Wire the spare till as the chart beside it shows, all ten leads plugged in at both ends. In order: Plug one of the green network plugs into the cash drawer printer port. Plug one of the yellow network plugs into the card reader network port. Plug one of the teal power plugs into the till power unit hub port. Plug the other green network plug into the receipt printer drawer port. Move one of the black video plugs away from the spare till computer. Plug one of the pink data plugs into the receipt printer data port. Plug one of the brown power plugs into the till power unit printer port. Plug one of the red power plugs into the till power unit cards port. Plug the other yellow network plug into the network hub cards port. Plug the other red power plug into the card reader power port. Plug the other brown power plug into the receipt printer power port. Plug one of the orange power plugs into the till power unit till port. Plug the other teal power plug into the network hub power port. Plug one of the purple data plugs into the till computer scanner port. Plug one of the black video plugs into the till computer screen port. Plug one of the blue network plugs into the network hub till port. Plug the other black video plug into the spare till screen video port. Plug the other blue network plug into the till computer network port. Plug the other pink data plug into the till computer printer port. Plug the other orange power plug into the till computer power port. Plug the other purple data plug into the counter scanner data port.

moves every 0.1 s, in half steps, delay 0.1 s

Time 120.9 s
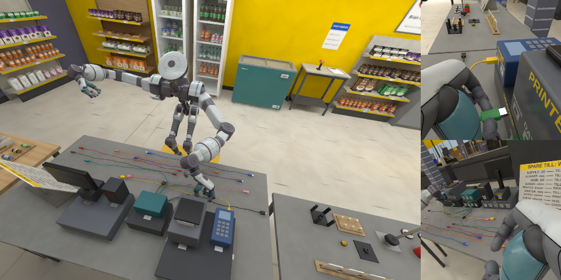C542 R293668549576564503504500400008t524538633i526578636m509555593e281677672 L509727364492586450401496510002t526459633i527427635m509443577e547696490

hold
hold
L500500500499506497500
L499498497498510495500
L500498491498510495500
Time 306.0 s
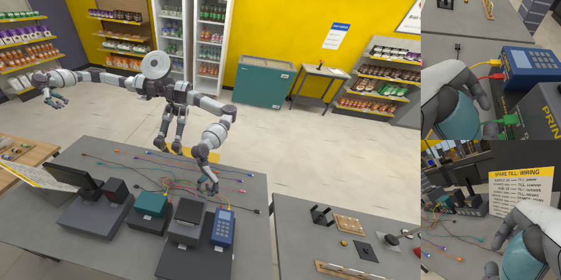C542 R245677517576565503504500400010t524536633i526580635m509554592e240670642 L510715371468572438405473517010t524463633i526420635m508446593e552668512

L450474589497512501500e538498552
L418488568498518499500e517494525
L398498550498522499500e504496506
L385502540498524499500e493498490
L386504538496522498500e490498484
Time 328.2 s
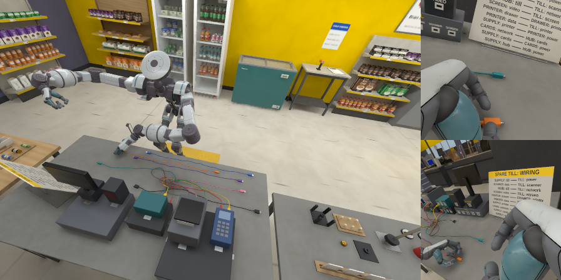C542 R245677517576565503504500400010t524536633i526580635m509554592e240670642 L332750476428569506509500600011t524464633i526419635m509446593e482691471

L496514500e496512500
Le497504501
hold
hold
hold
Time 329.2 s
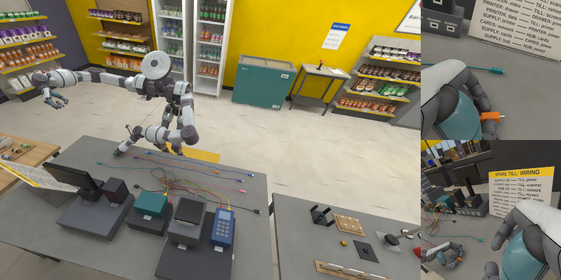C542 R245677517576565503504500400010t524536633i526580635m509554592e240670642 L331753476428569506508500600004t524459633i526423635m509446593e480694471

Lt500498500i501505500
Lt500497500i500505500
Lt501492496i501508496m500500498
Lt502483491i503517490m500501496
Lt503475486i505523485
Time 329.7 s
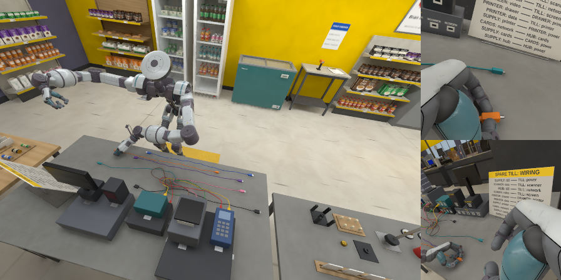C542 R245677517576565503504500400010t524536633i526580635m509554592e240670642 L331753476428569506508500600000t524457634i527429636m509446592e480694471

L500490500m500500496
L500470500m500500496
L500450500i504523485m500500496e504466495
L500440500m500500496e503456495
L500438500e503452495
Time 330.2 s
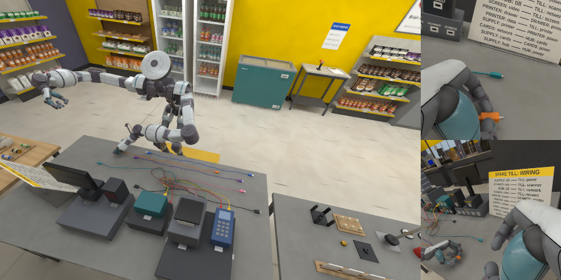C542 R245677517576565503504500400010t524536633i526580635m509554592e240670642 L331748476428569506508500600000t522456633i527429636m509446586e480691471

L500440500t506476486m500500496e502456496
L500438500e503454497
L500436496m500499497e503454499
L501438478500494500500e503456499
L505442452500484500500e503460499
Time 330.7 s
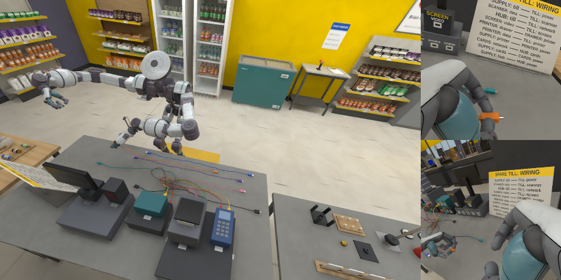C542 R245677517576565503504500400010t524536633i526580635m509554592e240670642 L331733476428569506508500600000t522456633i527429636m509446580e481679470

L508452425500476500500m500499499e496466500
L509462403500468500500e492476498
L512470393500464500500e486482498
L518474389498462499500e481486498
L528480392499462497500e486488498
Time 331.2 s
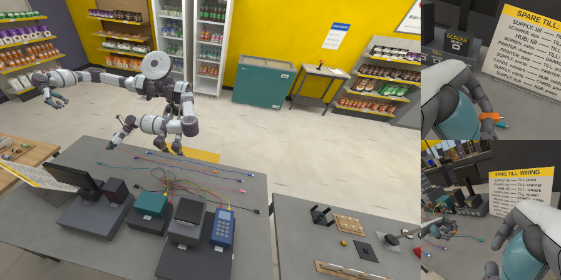C542 R245677517576565503504500400010t524536633i526580635m509554592e240670642 L333720453429569488483500599000t522456633i527429636m509444579e479671469

L539484397499460497500e492490498
L555490404501458498500e496492500
L569494413501456498500e504492502
L582504423502456496500e514496502
L591508432503458495500e516502503
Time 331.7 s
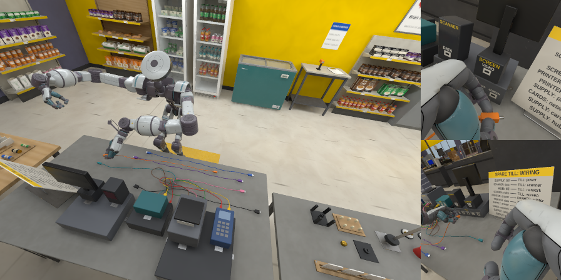C542 R245677517576565503504500400010t524536633i526580635m509554592e240670642 L345717430436570468454499589000t522456633i527429636m509444579e479669470

L596514439503460495500e524504505
L599516442503460495500e526502505
L601516443503460495500e526506505
L600516445504460495500e520508505
L598518444504460495500e518508504
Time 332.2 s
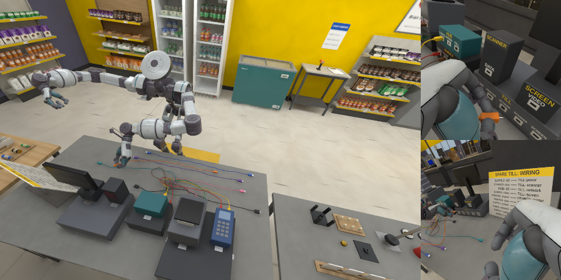C542 R245677517576565503504500400010t524536633i526580635m509554592e240670642 L372720412455573449424499565000t522456633i527429636m509444579e487670471

L598518444503460495500e518506504
L594526449503462495500e518512504
L590528453502466496500e512514503
L585534458502468496500e514518504
L580540464501470498500e512520503
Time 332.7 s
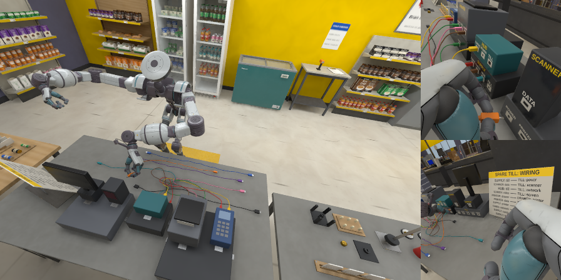C542 R245677517576565503504500400010t524536633i526580635m509554592e240670642 L394725400473576440409499540000t522456633i527429636m509444579e491672472

L572542467501472498500e512522503
L568542472501474498500e512524503
L565542473499476497500e505524503
L563542474500478496500e504520502
L554542474500482487500e490516498
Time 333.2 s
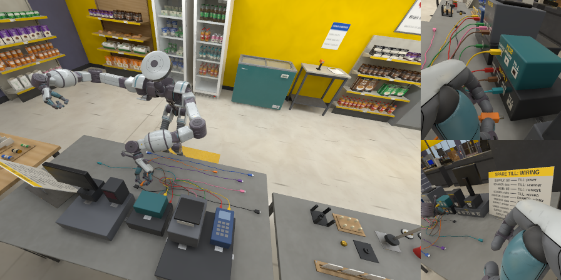C542 R245677517576565503504500400010t524536633i526580635m509554592e240670642 L415736390490576436401500516000t522456633i527429636m509444579e494679473

L541542477501488474500e473514492
L528534478501492470500e458508490
L517526477503494470500
L509518476501498478500
L501516474500500487500
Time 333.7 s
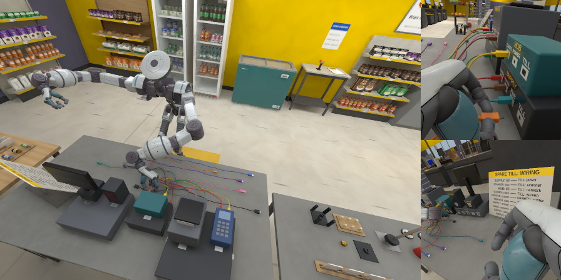C542 R245677517576565503504500400010t524536633i526580635m509554592e240670642 L424744385510577437402518507000t522456633i527429636m509444579e488681471

L499508478
L497504488
L499502497500500500500
hold
hold
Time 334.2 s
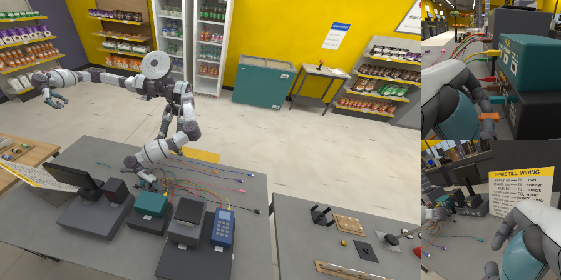C542 R245677517576565503504500400010t524536633i526580635m509554592e240670642 L424747380514576437403524507000t522456633i527429636m509444579e483682470

L498500499496498500500
L498500495492496503500
L496502489492498503500
L496500485495498502500
L496500485
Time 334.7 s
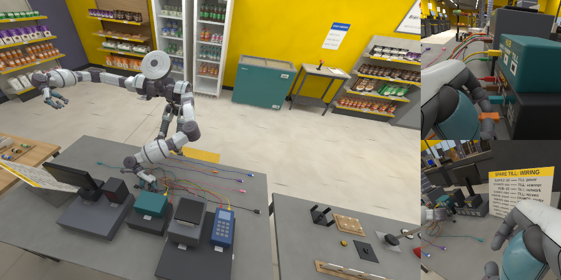C542 R245677517576565503504500400010t524536633i526580635m509554592e240670642 L424747379514574434403523505000t522456633i527429636m509444579e483684470

L497498488e490494498
L497498488
L496498489
hold
hold
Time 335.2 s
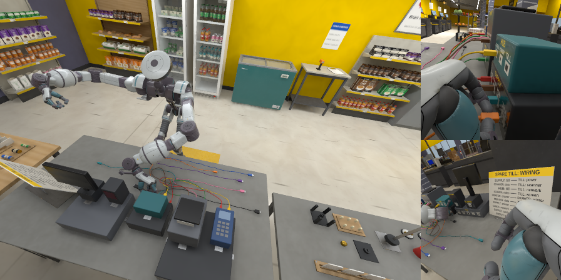C542 R245677517576565503504500400010t524536633i526580635m509554592e240670642 L423747376515573434403523504000t522456633i527429636m509444579e480683470

hold
L497500492
L496500489
L495500487
L495500487
L494500484
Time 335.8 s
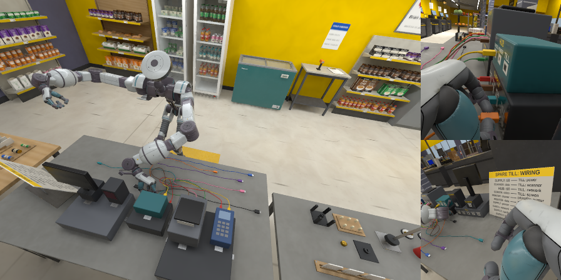C542 R245677517576565503504500400010t524536633i526580635m509554592e240670642 L423747376515573434403523504000t521456633i527429636m509444579e479684470

L494502484
L495504482
L495504482500502500500
hold
hold
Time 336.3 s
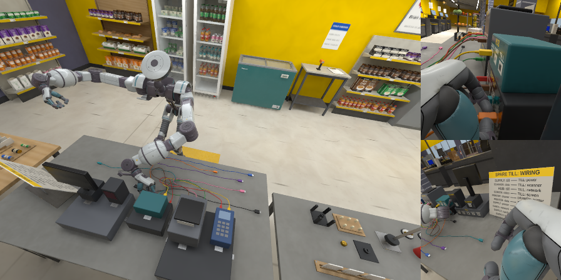C542 R245677517576565503504500400010t524536633i526580635m509554592e240670642 L422747374514573433403523504000t520455632i527428636m509444579e478684470

L497502492
L499502497
L500500500
L501500503
hold
hold
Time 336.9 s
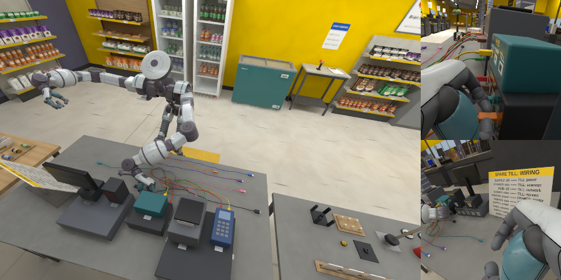C542 R245677517576565503504500400010t524536633i526580635m509554592e240670642 L423746374514573433403523504000t520456633i527429637m509444579e479684470

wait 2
L497500501t505482491i504519489
L497502501t502494498i502507497
Lt500501500i500499500
L497502501
Lt499501500
L498498499t500501500i500500499
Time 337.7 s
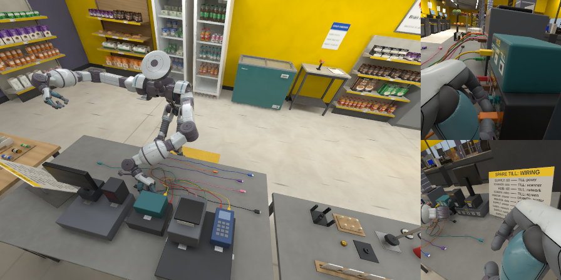C542 R245677517576565503504500400010t524536633i526580635m509554592e240670642 L422747374514573433403523504001t521457633i527427637m509444579e479684470

L499488502t500504500i500498500
L498476508t501506500i499494499m500501504e505480498
L498460523t502505500i499494498m500500507e513472500
L499454541t503502500i500497498m500500507e523472502
L509452566t502499500i500501499m500500507e542472508
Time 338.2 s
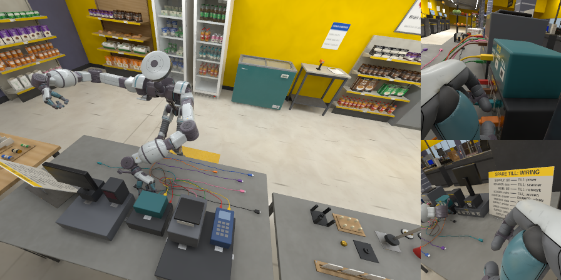C542 R245677517576565503504500400010t524536633i526580635m509554592e240670642 L422741377514573433403523505009t522462633i526421635m509445584e482679470

L517462587t502499500i500502500m500501506e558476513
L509464595502510501500m500501505e563476516
L486474593503520503500m500500503e557480515
L458482573505530504500m500500502e539484511
L438492553505536504500e519488507
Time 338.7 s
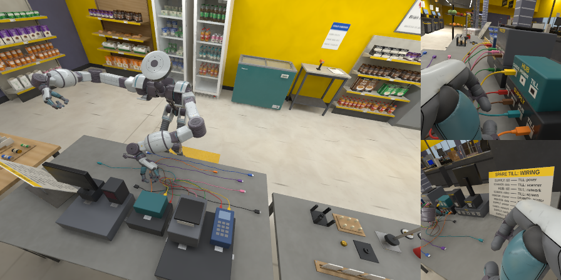C542 R245677517576565503504500400010t524536633i526580635m509554592e240670642 L423733397508573433403522512007t524461633i526422635m509446592e494675473

L427498539505538504500e507490503
L428502537504538506500e505490503
L427502535504540506500e512492503
L428500533504540506500e512494503
L428500533504540506500e512494503
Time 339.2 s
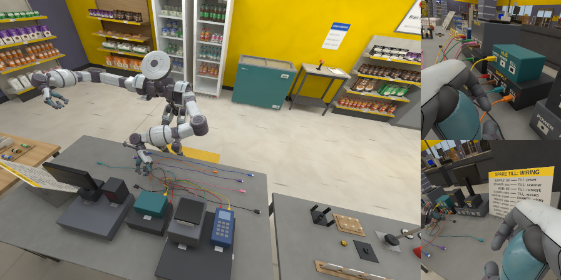C542 R245677517576565503504500400010t524536633i526580635m509554592e240670642 L405732408484575436411517543007t524461633i526422635m509446593e496672474

L428500533503540508500e507494503
L428500533503540508500e512496503
L428498533504540506500e510498502
L428502533506542507500e505500503
L427500530504542506500e505498503
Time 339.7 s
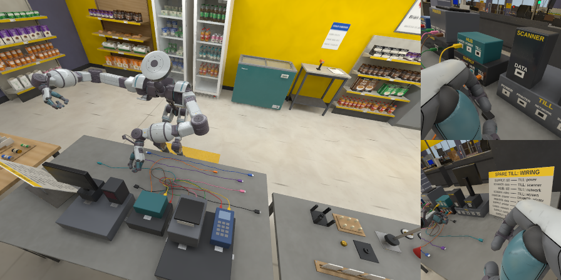C542 R245677517576565503504500400010t524536633i526580635m509554592e240671642 L385732417461576448430512570007t524461633i526422635m509446593e497671474

L426500532503540508500e502500501
L426500532503540508500e500504500
L427500530505540509500e500504500
L427500530504542506500e500504500
L427500530504542506500e492504498
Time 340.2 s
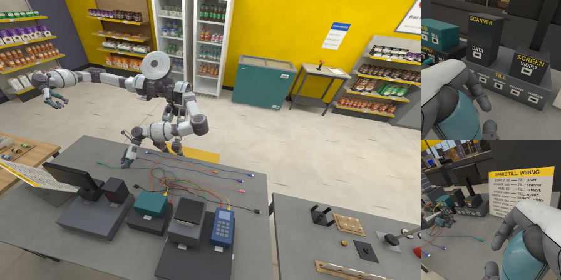C542 R245677517576565503504500400010t524536633i526580635m509554592e240671642 L366732426442575467457507590007t524461633i526422635m509446593e497671474

L425500529503540508500e493504497
L425500529505540509500e486504496
L422502530505540509500e483502494
L421502528503540508500e473502492
L421512528504540506500e469508490
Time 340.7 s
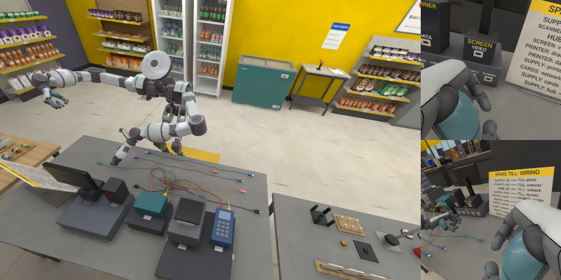C542 R245677517576565503504500400010t524536633i526580635m509554592e240670642 L346732435431572492490502600007t524461633i526422635m509446593e493671473

L425528525502532505500e461518489
L434544520502524505500e457530489
L452550513503514503500
L471542506501506503500
L487524500
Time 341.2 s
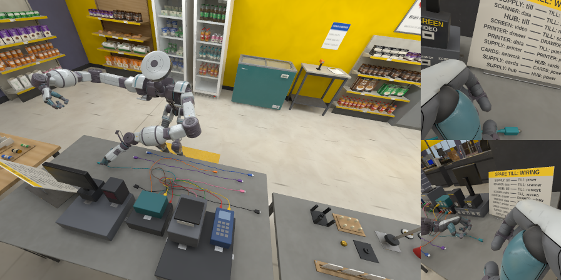C542 R245677517576565503504500400010t524536633i526580635m509554592e240671642 L329739442429570511515500599007t524461633i526422635m509446593e483676470

hold
hold
hold
hold
L484508501t500504500i500496500
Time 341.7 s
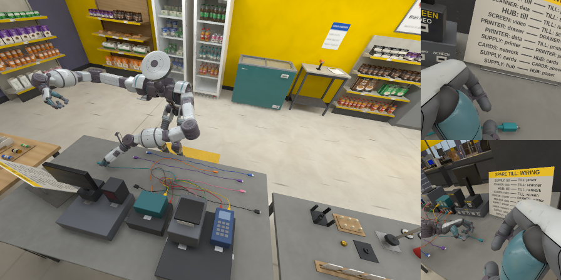C542 R245677517576565503504500400010t524536633i526580635m509554592e240671642 L327742442429569511516501599007t524461633i526422635m509446593e481679470

L465516504e465510495
L448526507500502500500e446516493
L445528505e443520494
L454532505
L468528503
